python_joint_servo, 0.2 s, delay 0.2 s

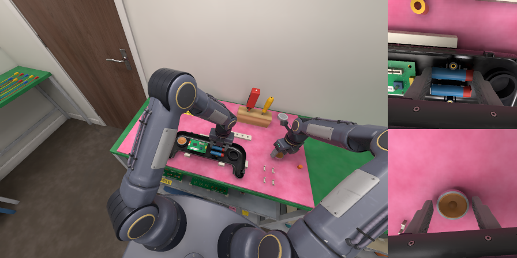R joints 13 43 3 90 -30 47 -20, 509 -295 42, 0 0 -100, 50 -86 0, 61. L joints -29 53 -6 94 -20 43 41, 459 9 44, 0 0 -100, -1 -100 0, 64. Torso joints 530. Base. Camera 43 20 716, 58 17 -79, 29 -96 0
right.servo_j([0.231, 0.743, 0.060, 1.579, -0.532, 0.828, -0.351])
right.gripper.move(0.061)
left.servo_j([-0.501, 0.929, -0.101, 1.648, -0.350, 0.747, 0.708])
left.gripper.move(0.064)
torso.move(0.530)
base.move(0.000, 0.000, 0.000)

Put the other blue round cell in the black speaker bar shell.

right.servo_j([0.231, 0.739, 0.061, 1.581, -0.531, 0.829, -0.352])
right.gripper.move(0.047)
left.servo_j([-0.502, 0.924, -0.102, 1.655, -0.350, 0.745, 0.709])
left.gripper.move(0.079)
